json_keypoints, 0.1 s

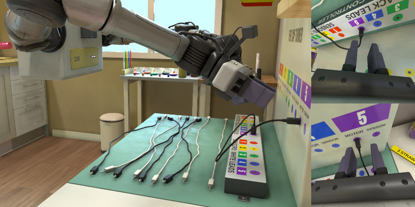R 687 -348 205, 87 -14 -47, -16 -99 0, 30. L 648 -58 136, 35 -23 -91, 61 79 4, 23. Base. Camera 628 -980 323, -26 94 -22, 96 27 1
{"right": {"points": [582.4, -331.7, 260.7, 691.2, -323.3, 204.9, 683.3, -373.0, 204.7]}, "left": {"points": [606.1, -30.1, 245.4, 660.8, -40.8, 137.0, 634.5, -74.5, 135.5]}, "base": [0.0, 0.0, 0.000]}

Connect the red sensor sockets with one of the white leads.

{"right": {"points": [579.8, -321.2, 262.6, 688.5, -331.5, 206.8, 672.4, -379.2, 206.9]}, "left": {"points": [597.1, -21.8, 252.8, 647.8, -19.4, 141.3, 614.3, -55.1, 136.2]}}
